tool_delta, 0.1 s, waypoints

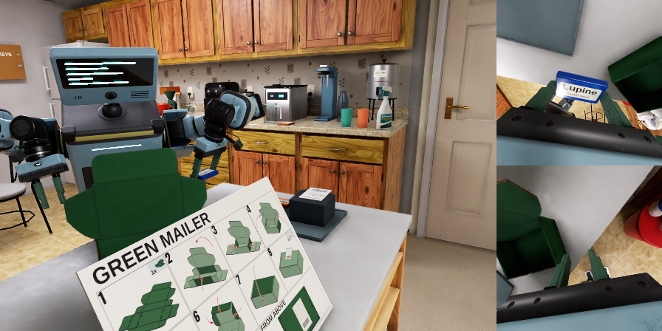R -540 314 876, 27 94 -22, -94 21 -26, 34. L -154 297 1086, -32 93 19, -53 -1 -85, 83. Base. Camera 469, -1 25 97, 100 3 0

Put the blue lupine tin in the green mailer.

R500500500500500500500 L480579505488500473495 B500500500
